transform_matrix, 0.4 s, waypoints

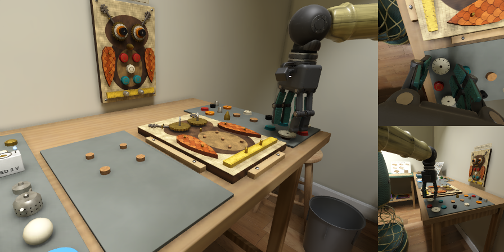R 510 -368 834, 0 0 -100, 91 -42 0, 55. Camera 288 202 1008, 69 -64 -34, -67 -74 3
matrix: 0.420 0.907 0.000 0.510 0.907 -0.420 0.000 -0.368 0.000 0.000 -1.000 0.834; gripper: 0.055

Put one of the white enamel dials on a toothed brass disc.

matrix: 0.420 0.907 0.000 0.510 0.907 -0.420 0.000 -0.368 0.000 0.000 -1.000 0.813
